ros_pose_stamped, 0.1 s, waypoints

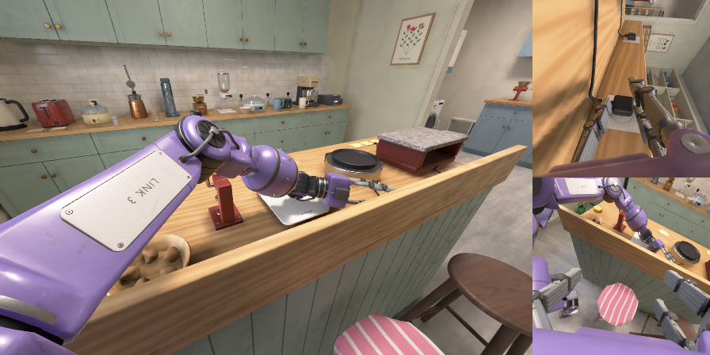R 328 -255 330, 41 66 -63, 88 -48 7, 128. L 776 -137 68, 23 -97 -9, 32 -1 95, 39. Head 19 29. Camera 214 30 390, 83 28 -48, 32 -95 0
right_pose: {position: {x: 0.3275, y: -0.2553, z: 0.3300}, orientation: {x: -0.768, y: -0.474, z: -0.388, w: 0.191}}
right_gripper: {position: 0.1279}
left_pose: {position: {x: 0.7764, y: -0.1373, z: 0.0679}, orientation: {x: 0.712, y: 0.197, z: -0.027, w: 0.674}}
left_gripper: {position: 0.0385}
head: {pan: 0.331, tilt: 0.500}

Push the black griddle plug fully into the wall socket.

right_pose: {position: {x: 0.3270, y: -0.2558, z: 0.3300}, orientation: {x: -0.767, y: -0.474, z: -0.388, w: 0.191}}
right_gripper: {position: 0.1280}
left_pose: {position: {x: 0.7741, y: -0.1403, z: 0.0689}, orientation: {x: 0.711, y: 0.196, z: -0.031, w: 0.675}}
left_gripper: {position: 0.0005}
head: {pan: 0.314, tilt: 0.495}
